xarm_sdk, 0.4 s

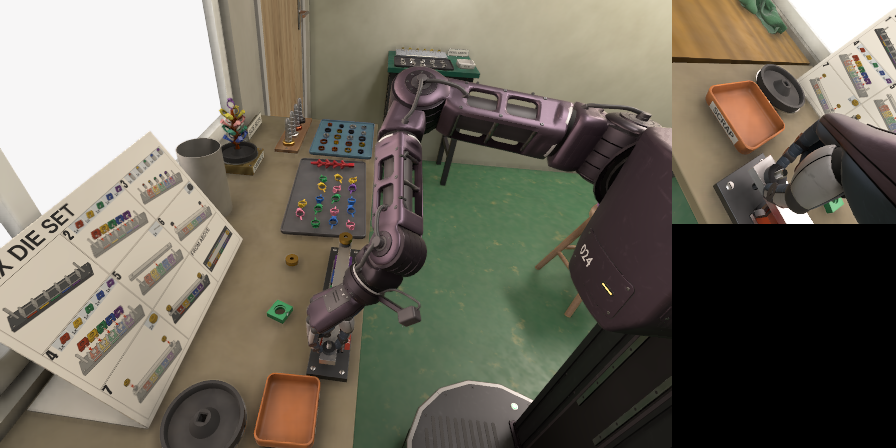R 476 52 59, 0 0 -100, 93 37 0, 8, tips 13 25 105, 13 55 105, 5 37 62, -8 34 55, -17 33 50. Camera 444 370 568, 7 -77 -63, -99 -12 3
arm.set_servo_cartesian([476.1, 51.8, 58.6, -179.9, -0.2, 111.7])
arm.set_gripper_position(84)
arm.move_thumb(12.9, 25.2, 104.8)
arm.move_index(13.0, 55.0, 105.3)
arm.move_middle(5.2, 36.5, 62.2)
arm.move_ring(-8.2, 33.5, 55.0)
arm.move_little(-17.5, 33.1, 49.8)

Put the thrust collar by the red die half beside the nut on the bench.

arm.set_servo_cartesian([476.4, 51.6, 76.2, -179.9, -0.2, 111.7])
arm.set_gripper_position(0)
arm.move_thumb(13.9, 38.0, 101.0)
arm.move_index(14.2, 43.3, 102.1)
arm.move_middle(5.2, 36.6, 58.0)
arm.move_ring(-8.2, 33.5, 52.0)
arm.move_little(-17.6, 33.2, 46.9)
